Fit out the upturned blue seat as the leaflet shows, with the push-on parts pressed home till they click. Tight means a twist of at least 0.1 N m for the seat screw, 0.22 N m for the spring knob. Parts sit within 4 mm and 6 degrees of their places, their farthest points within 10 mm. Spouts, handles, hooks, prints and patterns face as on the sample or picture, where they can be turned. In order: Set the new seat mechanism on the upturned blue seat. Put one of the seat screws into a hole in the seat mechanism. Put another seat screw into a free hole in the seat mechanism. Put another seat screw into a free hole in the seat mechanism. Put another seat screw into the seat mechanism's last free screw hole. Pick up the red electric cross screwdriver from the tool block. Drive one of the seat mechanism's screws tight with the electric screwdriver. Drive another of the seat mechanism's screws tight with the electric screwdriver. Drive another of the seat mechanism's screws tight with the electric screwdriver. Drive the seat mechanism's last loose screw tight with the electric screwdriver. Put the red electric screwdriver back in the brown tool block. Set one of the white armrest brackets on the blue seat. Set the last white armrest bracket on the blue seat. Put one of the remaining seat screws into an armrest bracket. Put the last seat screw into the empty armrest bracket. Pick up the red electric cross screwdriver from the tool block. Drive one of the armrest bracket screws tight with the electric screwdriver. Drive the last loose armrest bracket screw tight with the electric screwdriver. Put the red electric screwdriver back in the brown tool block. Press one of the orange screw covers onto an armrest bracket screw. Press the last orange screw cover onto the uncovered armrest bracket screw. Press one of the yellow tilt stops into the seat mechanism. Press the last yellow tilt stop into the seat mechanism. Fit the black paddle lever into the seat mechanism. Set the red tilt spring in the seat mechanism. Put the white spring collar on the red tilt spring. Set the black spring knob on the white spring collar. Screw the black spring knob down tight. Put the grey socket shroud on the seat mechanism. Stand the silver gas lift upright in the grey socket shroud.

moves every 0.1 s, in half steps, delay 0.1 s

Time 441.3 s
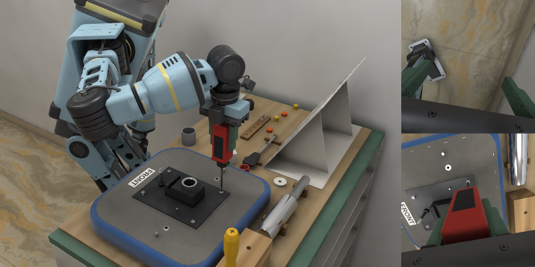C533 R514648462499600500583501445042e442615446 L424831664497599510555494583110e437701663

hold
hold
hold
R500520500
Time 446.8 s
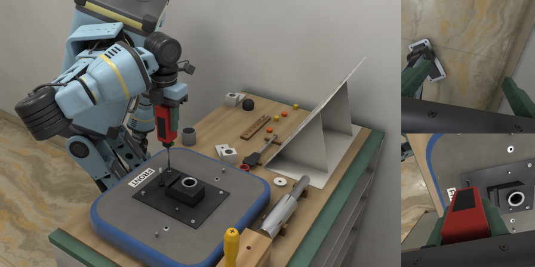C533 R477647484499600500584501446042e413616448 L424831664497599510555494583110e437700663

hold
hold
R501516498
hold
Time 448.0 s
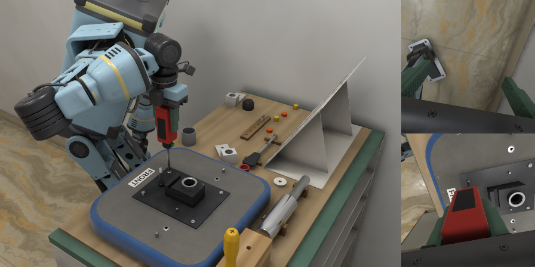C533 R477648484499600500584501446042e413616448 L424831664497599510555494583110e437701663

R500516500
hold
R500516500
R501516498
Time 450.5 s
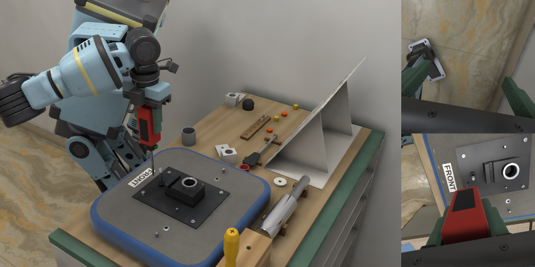C533 R465642466499600501585501448042e392609457 L424831664497599510555494583110e438701663

R474518461498502499500e454464534
R489510482
hold
R500500500
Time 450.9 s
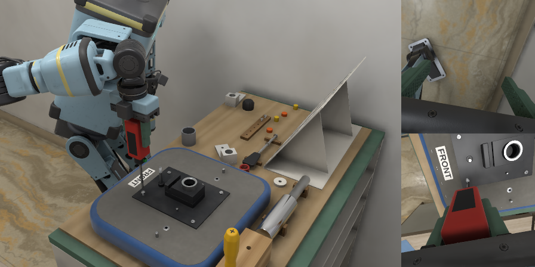C533 R461644461500600500585501447042e386605461 L424831664497599510555494583110e437701663

hold
hold
R499504502
R501510504
R501512504
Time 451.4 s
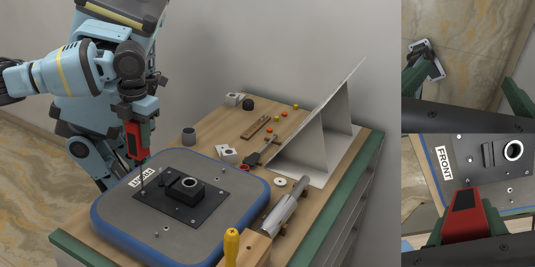C533 R461646461499600500585501447042e386605461 L424831664497599510555494583110e437701663

R499512502
R498512499
R500512500
R500514500
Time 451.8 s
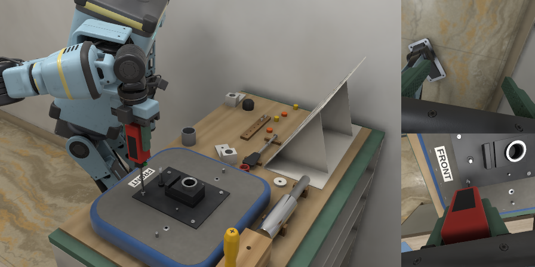C533 R461647461500600500585500447042e385605462 L424831664497599510555494583110e437700663

R500516500
hold
R501518498
hold
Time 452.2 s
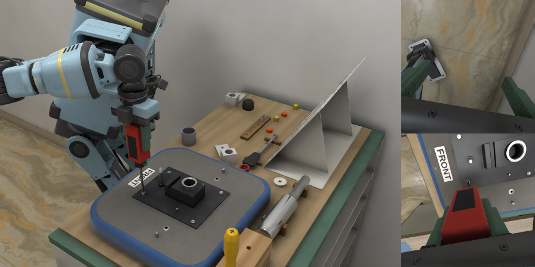C533 R461647462500600500585500447042e385605462 L424831664497599510555494583110e437700663

hold
hold
hold
hold
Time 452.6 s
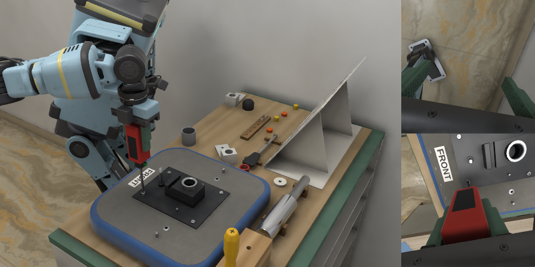C533 R461648461500600500585500447042e385605462 L424831664497599510555494583110e437701663

hold
R500516500
R500518500
hold
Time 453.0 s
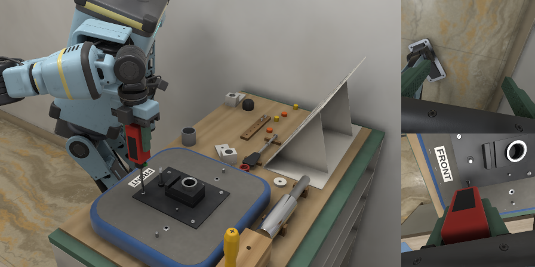C533 R461648462500600500585500447042e385605462 L424831664497599510555494583110e437701663

hold
hold
hold
R501518498
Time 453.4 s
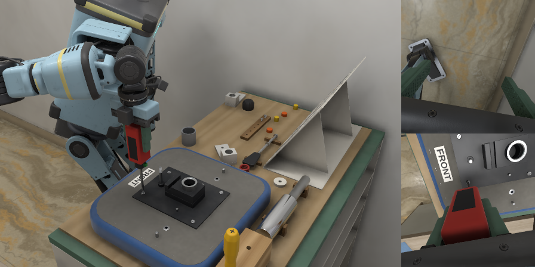C533 R461648462500600500585500447042e385605462 L424831664497599510555494583110e437701663

hold
hold
hold
hold
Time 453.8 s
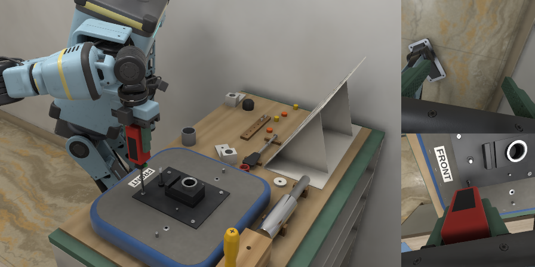C533 R461648461500600500585500447042e385605462 L424831664497599510555494583110e437701663

R500518500
hold
hold
hold
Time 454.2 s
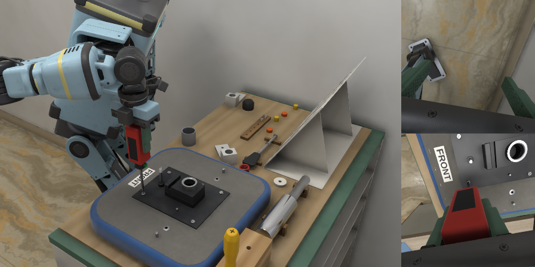C533 R461649462500600500585500448042e385605462 L424831664497599510555494583110e437701663

hold
R501518498
hold
hold
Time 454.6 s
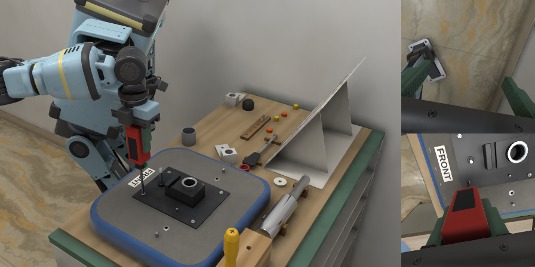C533 R461649462500600500586500448042e385605462 L424831664497599510555494583110e437701663

hold
hold
R500512500500498500500
R500506500502494501500
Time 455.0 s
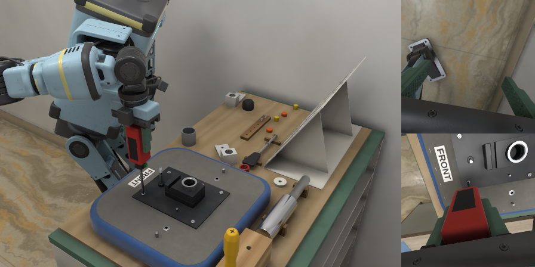C533 R461649462500600500586500448042e385605462 L424831664497599510555494583110e437701663

R501498498502494501500
R500492500
R499482502
R500478500
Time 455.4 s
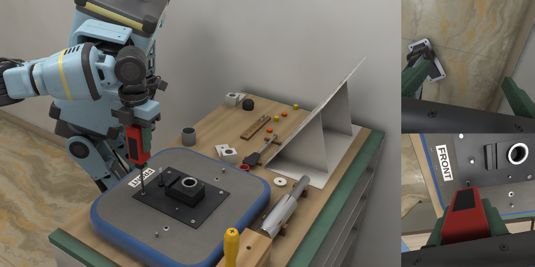C533 R461647461499600501587501451042e385605462 L424831664497599510555494583110e437701663

R511480491
R527486481499502498500
R550492465498502491500
R567494451497502489500
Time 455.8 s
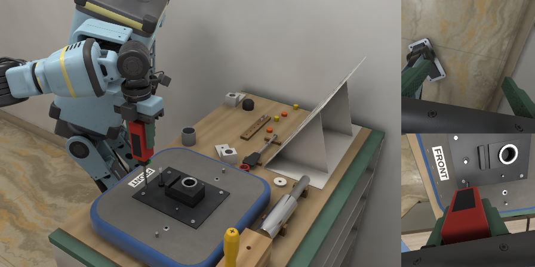C533 R465644459501600500587499450042e388604460 L424831664497599510555494583110e437701663

R578496442497502489500e563514464
R585496440497502489500e569518464
R585496438498502491500e575516466
R585496438498502493500e580516470
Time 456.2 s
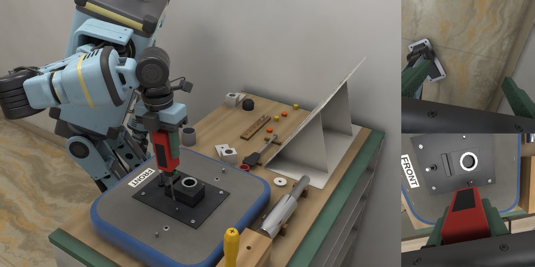C533 R485644444509600499586492449042e405607451 L424831664497599510555493583110e438701663

R583496437497504497500
R583498437
R583496437498504501500
R583496437499504504500
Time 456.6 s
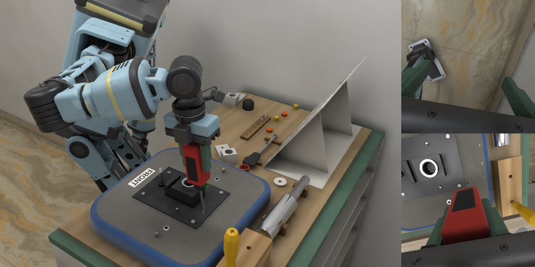C533 R500643433510599498585490447042e419611447 L424831664497599510555493583110e438701664

R581496439500502506500
R578498440502502507500
R570498446502502509500e621510519
R562496454502502509500
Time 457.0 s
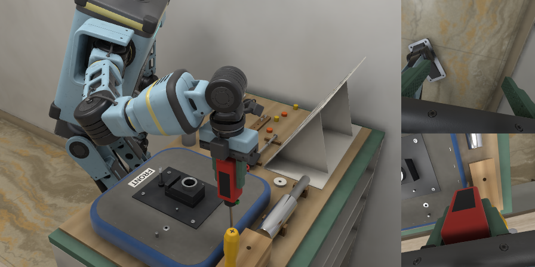C533 R518643419505600499584495446042e445618447 L424831664497599510555494583110e438701664

R551494463502502507500
R539498474500502506500
R524496484499500504500
R509496492499500502500
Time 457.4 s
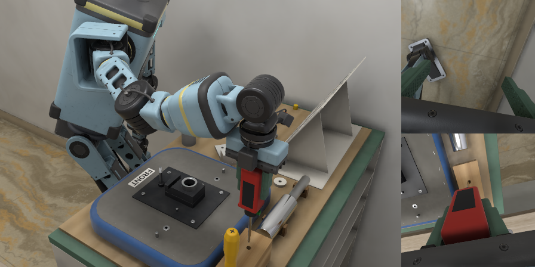C533 R528643412500600500583501445042e469614454 L424831664497599510555494583110e437700663

hold
hold
hold
R496504501
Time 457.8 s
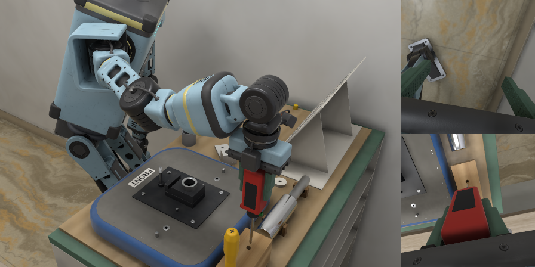C533 R528643412500600500583501444042e470614454 L424831664497599510555494583110e437700663

R494510500
R496518499
R500526500
R500536500
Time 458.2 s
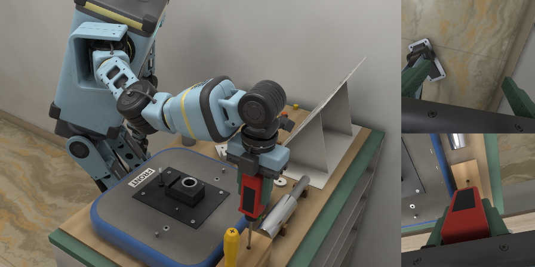C533 R528646412500600500583501444042e468615453 L424831664497599510555494583110e437700663

R500544500
R500550500
R500550500
R500540500
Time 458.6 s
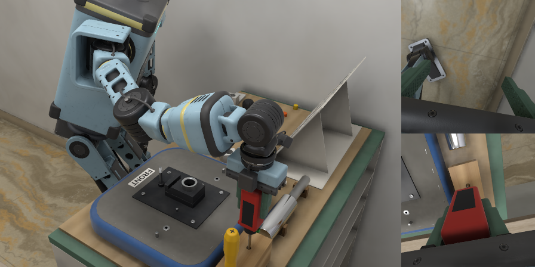C533 R528658412499600501583501444042e465621452 L424831664497599510555494583110e437700663

R500526500
R500512500
hold
hold
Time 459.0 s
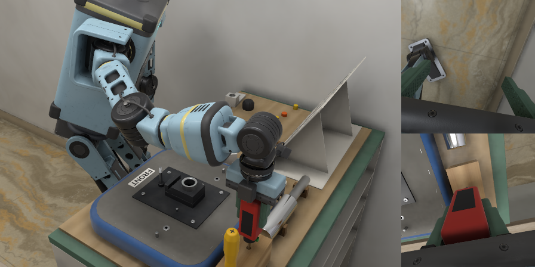C533 R528662412499600501583501444042e464622452 L424831664497599510555494583110e437700663

R500500500498500499517
hold
hold
hold
hold
